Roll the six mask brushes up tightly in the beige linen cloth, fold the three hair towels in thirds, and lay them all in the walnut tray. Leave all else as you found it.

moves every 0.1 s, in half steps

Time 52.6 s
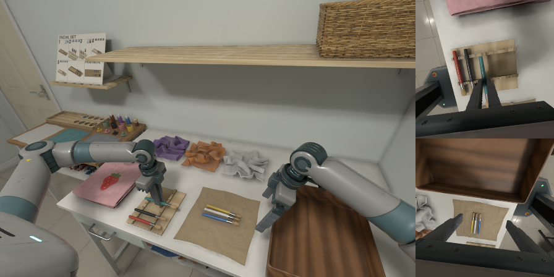C533 R536645355468594513462500407128e606603280 L437666389500600500538500593013e353593380

L596476488
L603480488
L609486488e610494530
L613490488e617492525
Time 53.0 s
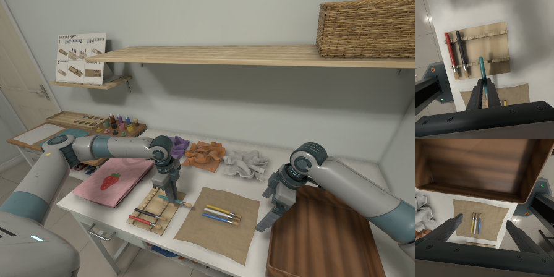C533 R536645355468594513462500407128e606602280 L454663387499600499538501593013e369592386

L615496487e618494521
L615502488
L615504486501500497500
L611510487
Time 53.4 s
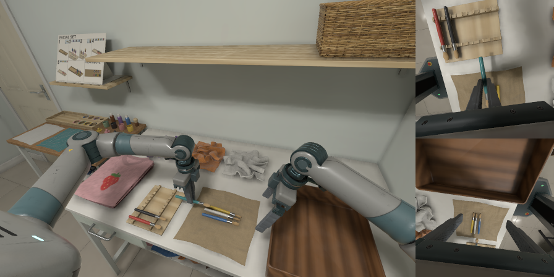C533 R536645355468594513462500407128e606602280 L473663386499600499538501593013e389592389

L605514487
L599520490
L590524489
L580528490
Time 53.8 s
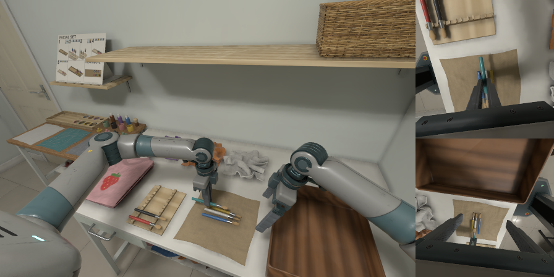C533 R536645355468594513462500407128e606602280 L488666384500600499538501593013e406594389

L565532492e569518490
L552534495
L535534495
L520532497
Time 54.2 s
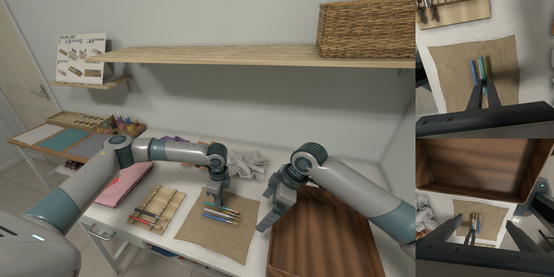C533 R536645355468594513462500407128e606602280 L500672383500600500538500593013e416597387

L507526497
L502520499
L499512498
L497506499500500500510
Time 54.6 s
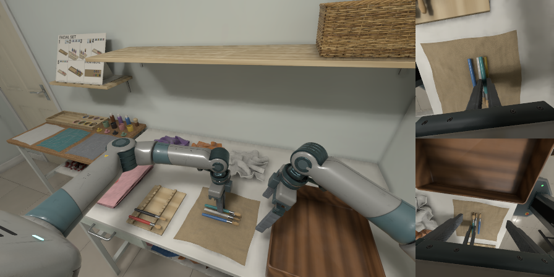C533 R536645355468594513462500407128e606602280 L502676383500600500538500593013e417600387

L497500499500500500504
hold
hold
hold
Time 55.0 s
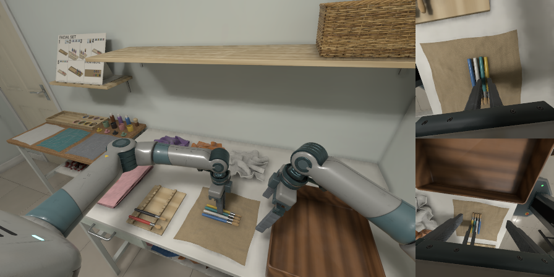C533 R536645355468594513462500407128e606602280 L502676383500600500538500593017e417600387

hold
hold
hold
hold
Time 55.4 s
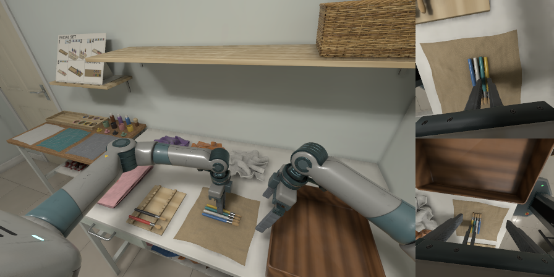C533 R536645355468594513462500407128e606602280 L502676383500600500538500593017e417600387

hold
L496498500
hold
hold
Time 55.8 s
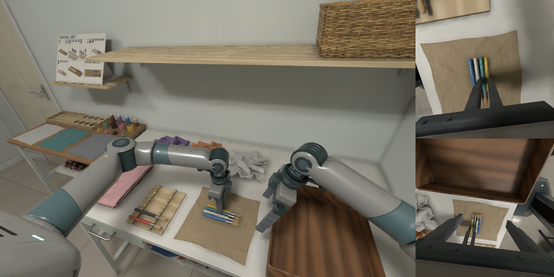C533 R536645355468594513462500407128e606602280 L501676383500600500538500593017e417600387

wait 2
L499486498
L497476499
L495466498
L489466498
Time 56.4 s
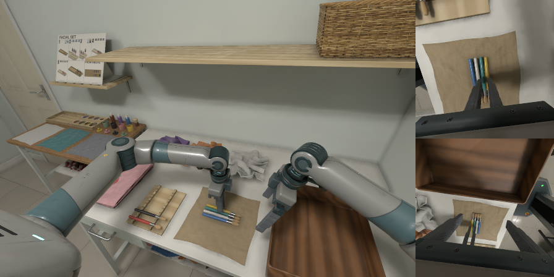C533 R536645355468594513462500407128e606602280 L501674383500600500538500593017e416598387

L475464497
L461462498
L442462499
L426464498500500500503
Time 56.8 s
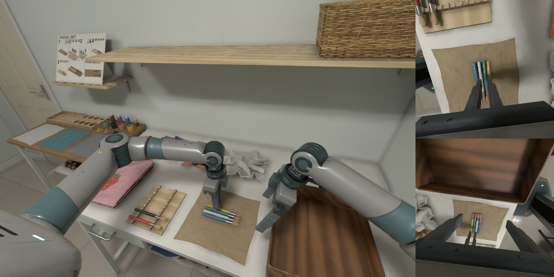C533 R536645355468594513462500407128e606602280 L496668383500600500538500593017e411595388

L413468497e420480510
L404472496500500500503e414480505
L393476496e400482502
L387482497498500501503
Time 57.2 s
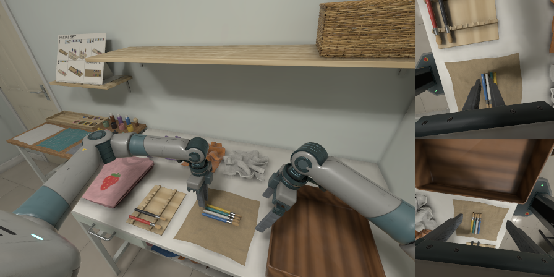C533 R536645355468594513462500407128e606602280 L482663382501600500538499593023e396592389

L381486497
L378490496
L378494496
L378500496
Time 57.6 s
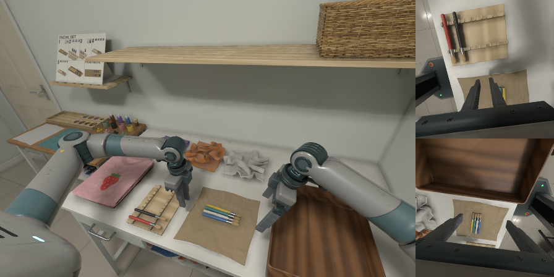C533 R536645355468594513462500407128e606603280 L462661382501600500538500593026e377591387

L380504495e386498471
L382510494501500502503
L386516495
L393522496
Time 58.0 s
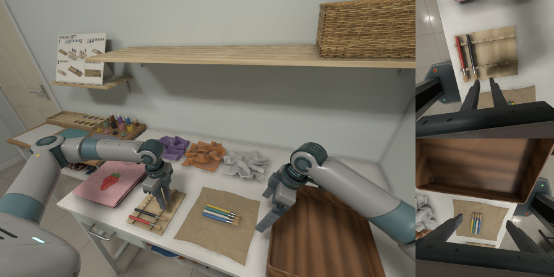C533 R536645355468594513462500407128e606603280 L443663382500600500538500593029e358591382

L404530496
L416536498
L434542496
L449546496
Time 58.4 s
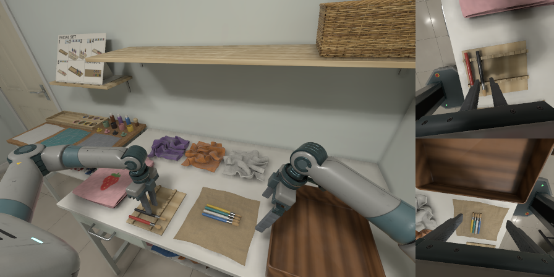C533 R536645355468594513462500407128e606603280 L428669381500600500538500593029e344595376

L469542497
L482536498
L493522498
hold
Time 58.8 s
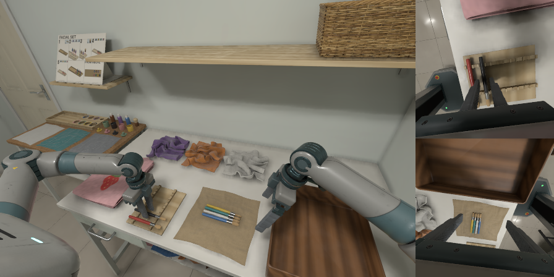C533 R536645355468594513462500407128e606603280 L424675381500600500538500593029e340598373

hold
L499500498
L499500498500500500496
hold
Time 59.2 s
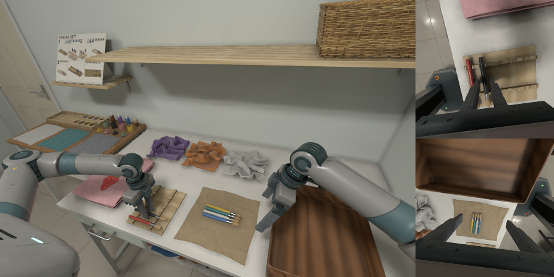C533 R536645355468594513462500407128e606603280 L424676381500600500538500593025e340598373

L499498498500500500496
hold
L499498498500500500496
hold
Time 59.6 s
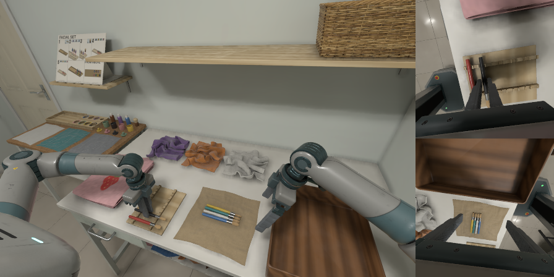C533 R536645355468594513462500407128e606603280 L424676381500600500538500593017e340598373

L499498498500500500496
hold
L499498498500500500496
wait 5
L501498497
hold
hold
L504488499
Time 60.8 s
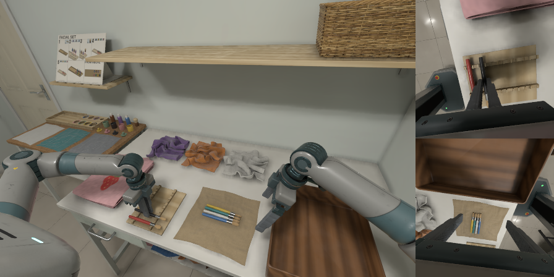C533 R536645355468594513462500407128e606603280 L424676381500600500538500593013e340598373

L507478497
L518464497
L529458497
L549456498e547476527
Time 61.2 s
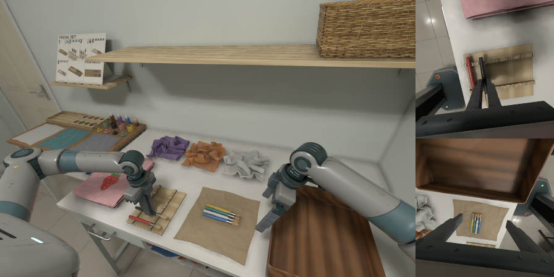C533 R536645355468594513462500407128e606603280 L426671381500600500538500593013e342597375

L564458499e562476534
L578464497e577478539
L591468497
L600474498
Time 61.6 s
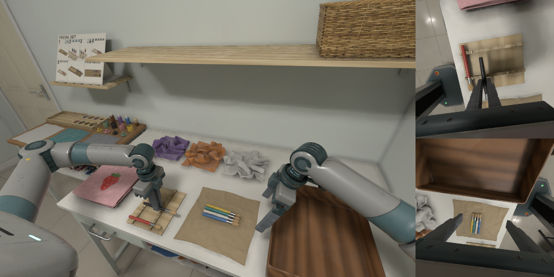C533 R536645355468594513462500407128e606602280 L438665381500600500538500593013e354593380

L608480497
L613486497
L617490498
L619496497501500497500
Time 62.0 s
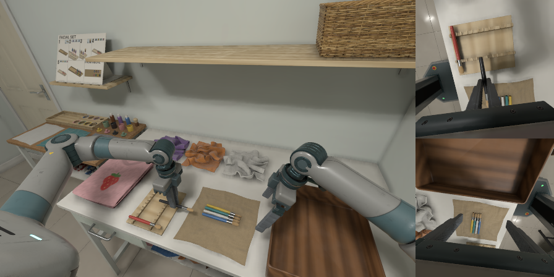C533 R536645355468594513462500407128e606602280 L456663381499600500538501593013e372592386

L618500495e621502518
L616506496e618504512
L614510496e616504506
L608514497
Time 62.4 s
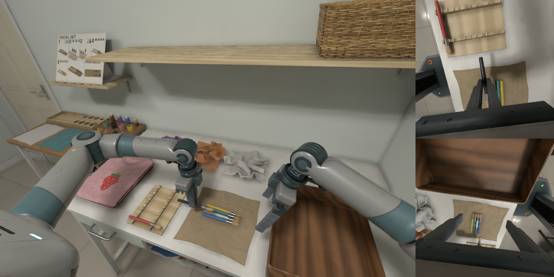C533 R536645355468594513462500407128e606602280 L474663381500600500538501593013e392592389

L602518497
L591522497
L583528498
L570532499
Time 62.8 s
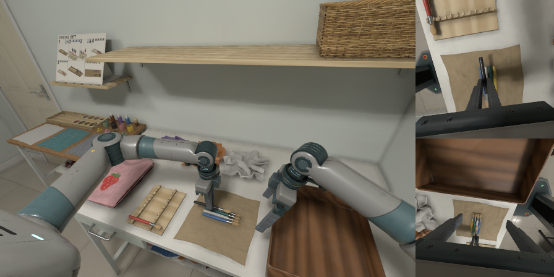C533 R536645355468594513462500407128e606602280 L492667380500600500538501593013e408595388

L555534498
L535534497
L521530498
L508526499
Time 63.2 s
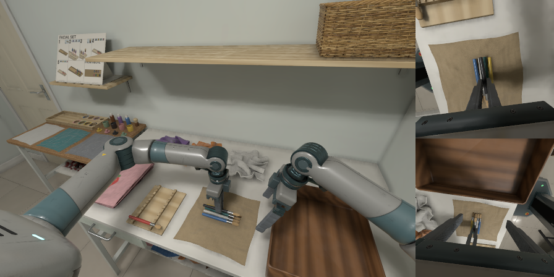C533 R536645355468594513462500407128e606602280 L500673380500600500538500593013e415599387

L502520499
L499512498
L497506499500500500510
L497500499500500500504
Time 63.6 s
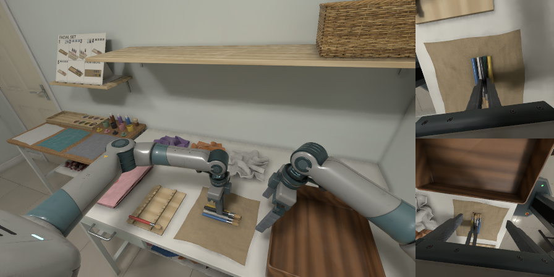C533 R536645355468594513462500407128e606602280 L501676380500600500538500593014e416600387

hold
hold
hold
hold
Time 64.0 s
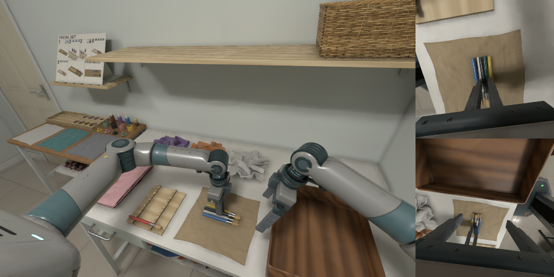C533 R536645355468594513462500407128e606602280 L501676380500600500538500593017e416601387

hold
hold
hold
L496498500
hold
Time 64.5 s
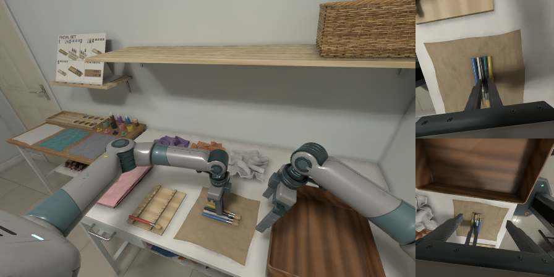C533 R536645355468594513462500407128e606602280 L500676380500600500538500593017e416600387

hold
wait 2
L499486498
L497476499
L495466498e503478501
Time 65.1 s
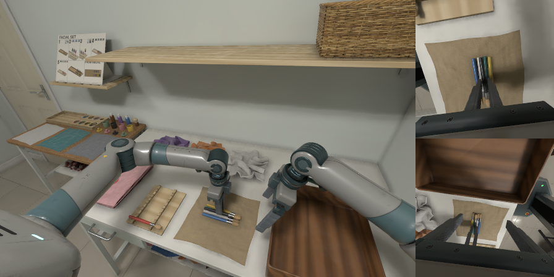C533 R536645355468594513462500407128e606602280 L500675380500600500538500593017e416600387

L488464496e493476503
L474464495e482474505
L457462495
L440462495
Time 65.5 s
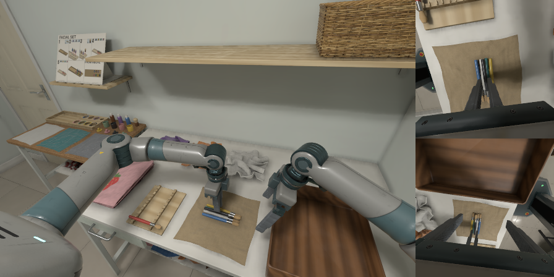C533 R536645355468594513462500407128e606603280 L497669380500600500538500593017e413595388

L424464493500500500503
L411468492
L401474489500500500503
L392478488
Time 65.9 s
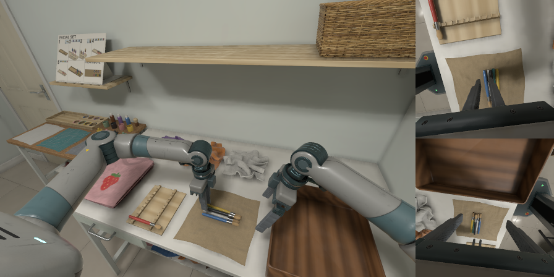C533 R536645355468594513462500407128e606603280 L484664379500600501538499593023e400592389

L384482487498500501503
L379486487
L375490486e381490486
L375496486e379496480
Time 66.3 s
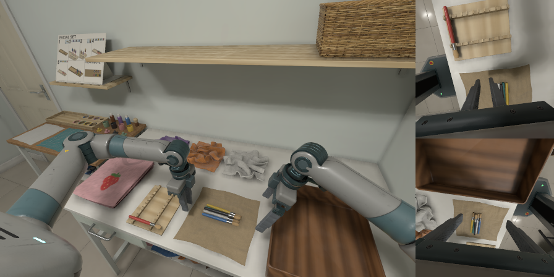C533 R536645355468594513462500407128e606603280 L465661377501600500538500593026e381591388

L374500485e380494473
Re498502505 L374506485e381506469
L379510487501500502503
L384514489
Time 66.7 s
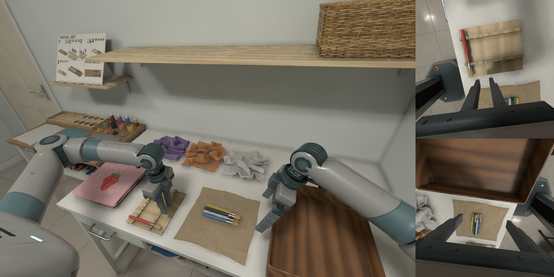C533 R536645355468594513462500407128e606602280 L445662375501600500538500593029e360591383

L392522488
L401530489
L414536488
L430542491
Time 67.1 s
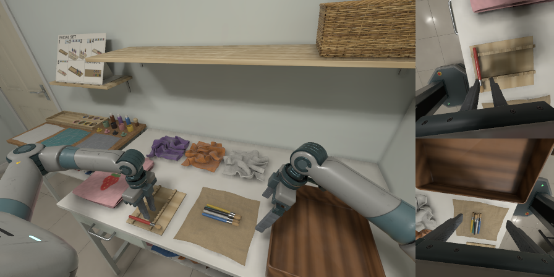C533 R536645355468594513462500407128e606602280 L428667373500600500538499593029e343594375

L448546492
L466544494
L481538496
L490524497
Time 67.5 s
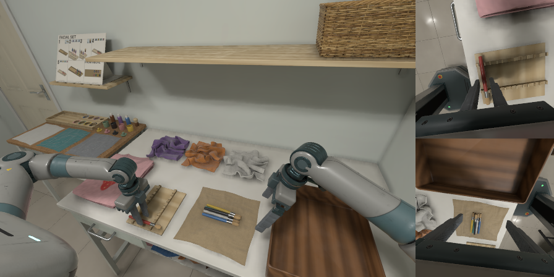C533 R536645355468594513462500407128e606602280 L421674373500600500538500593029e337598371

hold
hold
hold
L501498497500500500496
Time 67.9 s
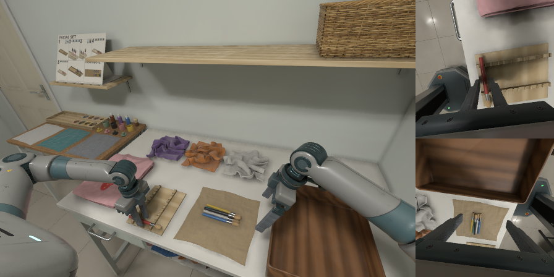C533 R536645355468594513462500407128e606602280 L420676373500600500538500593029e336599371

hold
L499498498500500500496
L499498498500500500496
L499498498500500500496
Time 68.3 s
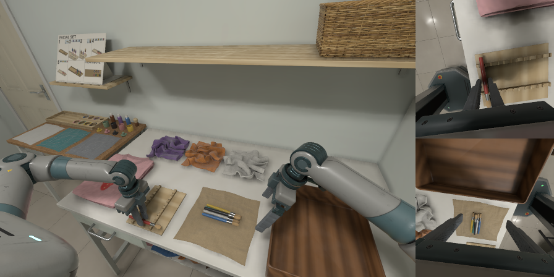C533 R536645355468594513462500407128e606602280 L421676373500600500538500593019e336599371

L499498498500500500496
L500498500500500500496
L500498500500500500496
L499498498500500500496
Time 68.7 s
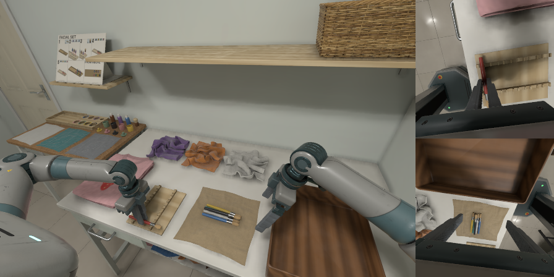C533 R536645355468594513462500407128e606602280 L421676373500600500538500593013e336599371

L499498498500500500496
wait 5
L501498497
hold
L503498497
hold
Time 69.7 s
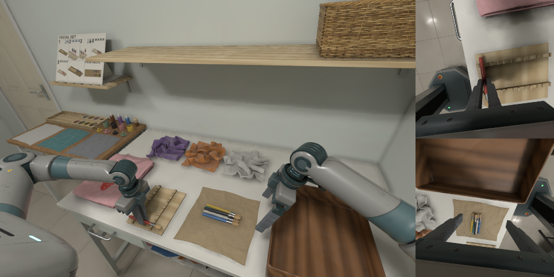C533 R536645355468594513462500407128e606602280 L421676373500600500538500593012e336599371

hold
hold
L502488499
L506478500
L517464500e518480512
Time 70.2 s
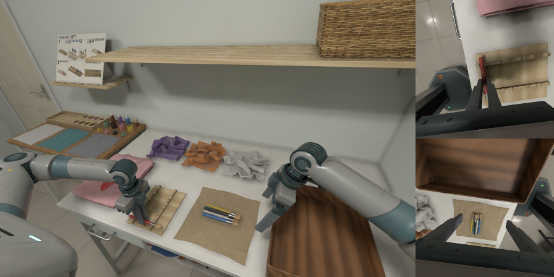C533 R536645355468594513462500407128e606602280 L421674373500600500538500593012e337598371

L530456499e534474521
L549454500502500499500
L565458503506500498500
L581462503511500496500
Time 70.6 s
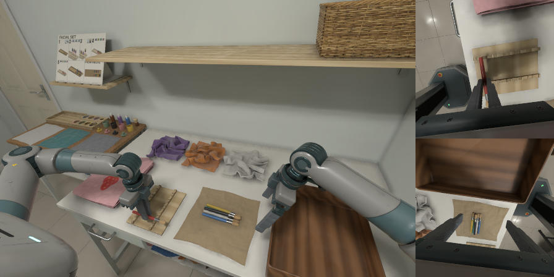C533 R536645355468594513462500407128e606603280 L428668373500600501538499593012e343594375

L591466503517500493500
L602472503522500489500
L610478502525500488500
L617484504527500487500
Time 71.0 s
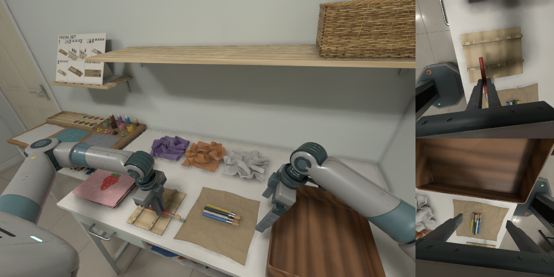C533 R536645355468594513462500407128e606602280 L444663374504599512537488592012e358593382

L620488505527500487500e621496535
L622494504527500487505
L622498504529500487500
L620502505529500487500
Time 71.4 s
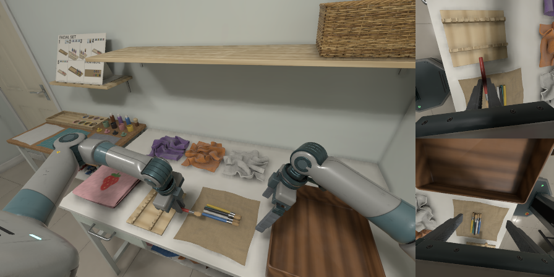C533 R536645355468594513462500407128e606602280 L464662375511596527536471589012e378592388

L615506505527500487500
L611510504526500490500
L605516504526500490500
L596520504521500492500
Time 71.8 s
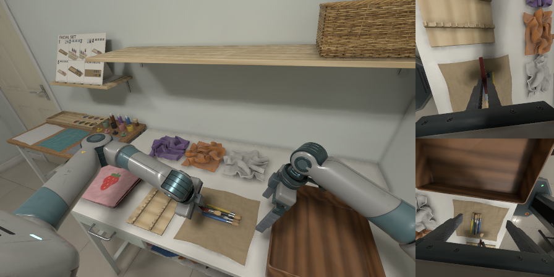C533 R536645355468594513462500407128e606602280 L481663376515591539534458584012e398596389

L587526503514502492500
L572530502e567522491
L556534502
L537534501
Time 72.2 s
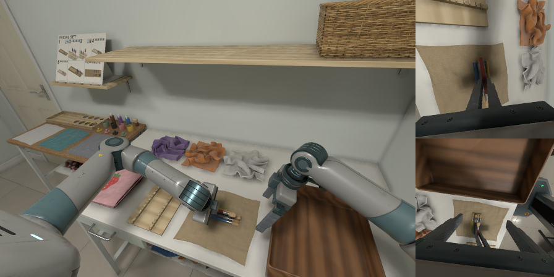C533 R536645355468594513462500407128e606602280 L496669377519587546533450580012e411599388

L523530500
L510526498
L502520499
hold
